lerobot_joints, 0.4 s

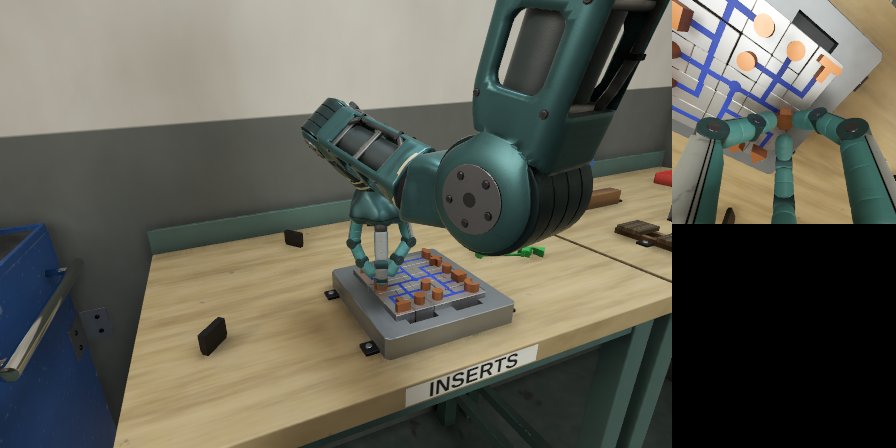R joints -16 6 97 -42 -104 -94, 411 19 75, 0 -2 -100, -16 99 -2, 19, tips 0 -17 151, 16 9 151, -15 9 151. Torso joints 842. Base. Camera -93 223 366, 90 -24 -36, -27 -96 -5
{"j1.pos": -16.2, "j2.pos": 5.8, "j3.pos": 97.2, "j4.pos": -42.2, "j5.pos": -104.4, "j6.pos": -93.5, "grip.pos": 13, "thumb_x.pos": 0.0, "thumb_y.pos": -17.2, "thumb_z.pos": 150.7, "index_x.pos": 16.0, "index_y.pos": 9.2, "index_z.pos": 151.1, "middle_x.pos": -15.5, "middle_y.pos": 8.9, "middle_z.pos": 151.3, "t1.pos": 842.1, "forward.pos": 0.0, "left.pos": 0.0, "turn_left.pos": 0.0}

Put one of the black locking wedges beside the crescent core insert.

{"j1.pos": -16.3, "j2.pos": 6.1, "j3.pos": 99.2, "j4.pos": -42.6, "j5.pos": -106.1, "j6.pos": -95.2, "grip.pos": 16, "thumb_x.pos": 0.0, "thumb_y.pos": -19.2, "thumb_z.pos": 151.8, "index_x.pos": 17.5, "index_y.pos": 10.5, "index_z.pos": 152.0, "middle_x.pos": -17.4, "middle_y.pos": 10.5, "middle_z.pos": 152.2, "t1.pos": 842.1, "forward.pos": 0.0, "left.pos": 0.0, "turn_left.pos": 0.0}
